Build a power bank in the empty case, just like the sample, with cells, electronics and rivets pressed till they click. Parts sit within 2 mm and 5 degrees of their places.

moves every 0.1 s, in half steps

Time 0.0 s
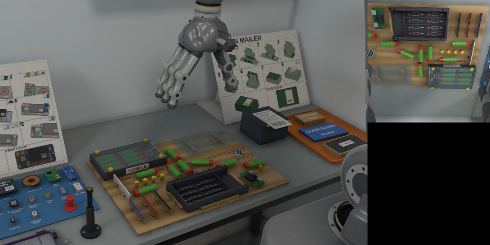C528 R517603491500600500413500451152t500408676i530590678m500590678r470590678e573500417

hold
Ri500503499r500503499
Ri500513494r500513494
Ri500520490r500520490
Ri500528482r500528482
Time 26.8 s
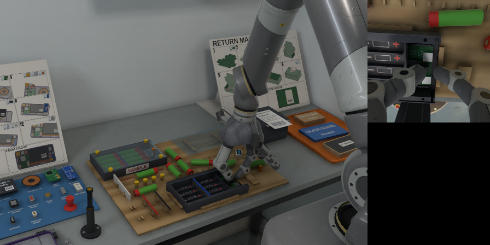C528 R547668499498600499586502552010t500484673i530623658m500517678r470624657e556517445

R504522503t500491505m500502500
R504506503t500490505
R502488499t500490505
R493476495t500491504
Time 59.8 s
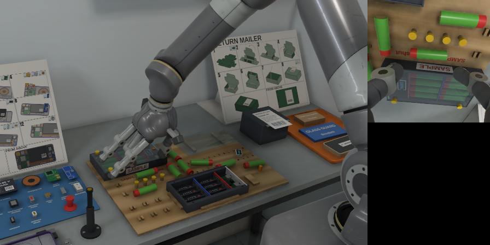C528 R487659500486597519420500440069t500452676i530625657m500545678r470625657e554521448

hold
hold
hold
R500514500
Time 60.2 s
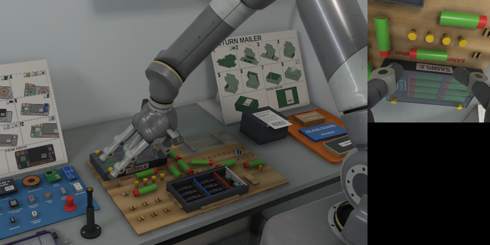C528 R487659500486597519420500440069t500452676i530625657m500545678r470625657e554521448

R500530500
R500540500
R501540502
R502530499501500502500
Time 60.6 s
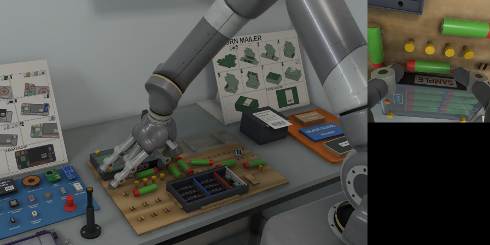C528 R487668500486597519420500440069t500452676i530625657m500545678r470625657e550525451

R500518500
R502508499
hold
R500500500
hold
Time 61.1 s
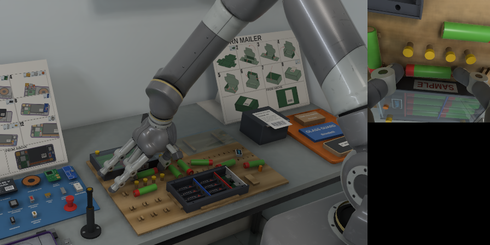C528 R487670500485597519420500440069t500452676i530625657m500545678r470625657e549526451

Rt500504500m500496500
Rt500505500m500495500
Rt500505500
Rt500505500m500495500
Rt500502500m500497500
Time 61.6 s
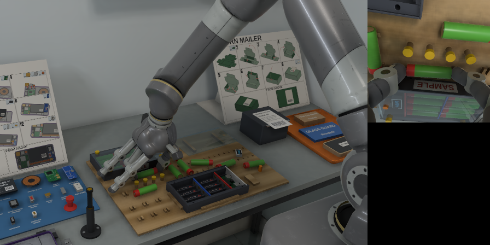C528 R487670500485597519420500440062t500456676i530625657m500542678r470625657e549526451

Rt500506499i500495504m500490499r500497503
Rt500511498i500493506m500483497r500493506
Rt500512497i500493506m500482496r500492506
R500498500t500513498i500492506m500481496r500492506
R500486500i500492506r500492506
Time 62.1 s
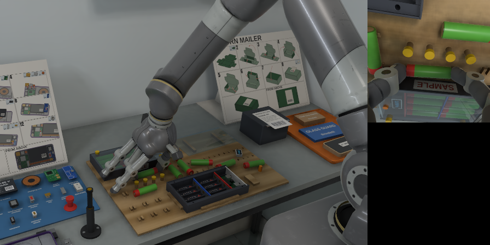C528 R487670500485597519420500440059t500457676i530617663m500540678r470616664e549526451

R502468499i500492506r500492505
R505444497499500498500i500492505r500492505
R515430494496500497500i500492505r500492505
R543440478488502495500i500492505r500492505
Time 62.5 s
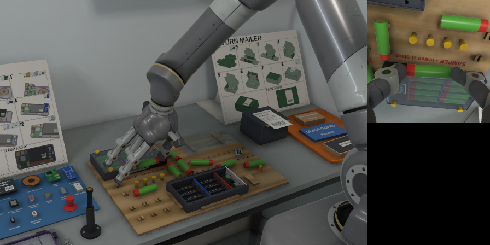C528 R488658499486597519420500440059t500457676i530607670m500540678r470607670e555520448

R572462464480504493500i500492505r500492505
R585488459476506493500i500492504r500492504
R584510458476506493500
R567526467480504493500
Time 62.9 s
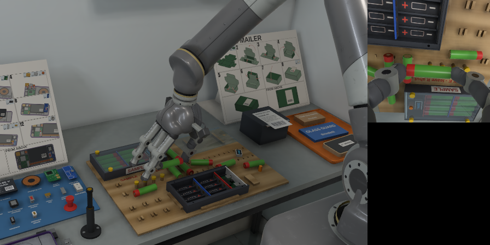C528 R506655490491600504418495444059t500457676i530598675m500540678r470598675e567515447

R545532477485504494500i500497501r500496501
R523528487491502496500
R509520495
R503512498
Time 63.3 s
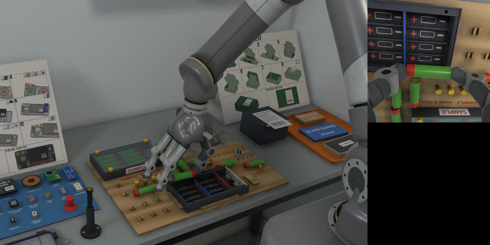C528 R512660487494600497417493445059t500457676i530595676m500540678r470594676e569517451

R502506499
hold
hold
R501506502497500504500
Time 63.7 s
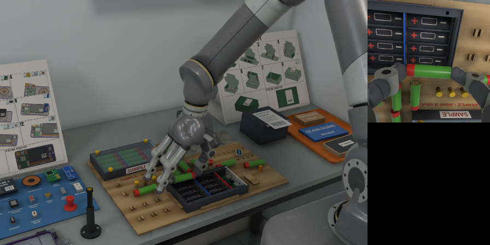C528 R512661487494600497417493445059t500457676i530595676m500540678r470594676e569517451

R500512504495500507500
R503514505495502507500
R501512502497500506500
R502506499
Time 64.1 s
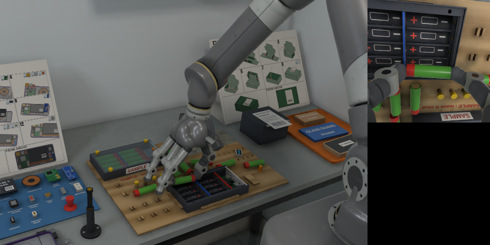C528 R512664487489599493417487446059t500457676i530595676m500540678r470594676e572520455

R505502502500500500500
R503502501503500496500
R498502501505500493500
R497502499
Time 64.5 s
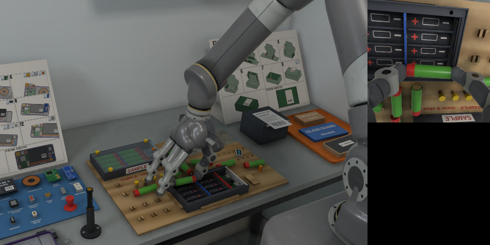C528 R513664488491600495417490446059t500457676i530595676m500540678r470594676e570520454

hold
hold
hold
Rt500510498m500486497
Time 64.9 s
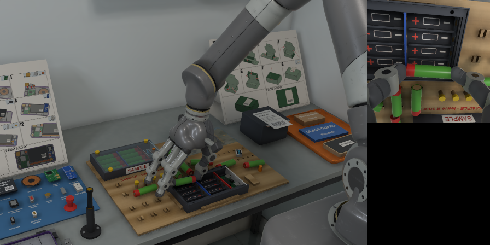C528 R513665488492600496417491446059t500457676i530595676m500540678r470594676e569519454

Rt500503499m500495499
Rt500499500m500501500
Rt500498500m500502500
Rt500497500m500504500
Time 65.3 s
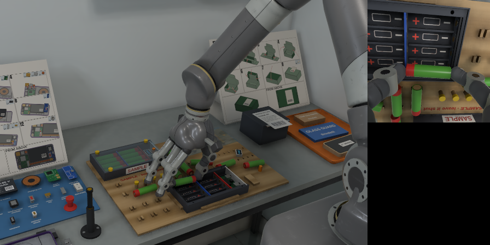C528 R513665488492600496417491446062t500455676i530595676m500541678r470594676e569519454

Rt500497500m500504500
Rt500497500i500504498m500505500r500504498
Rt500497500
Rm500506501
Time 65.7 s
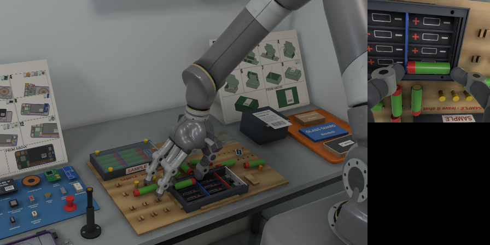C528 R513664488492600496417491446065t500453676i530597675m500542677r470596675e569519454

Rt500497500m500506501
Rm500502500
R501498502m500499500
R501494502
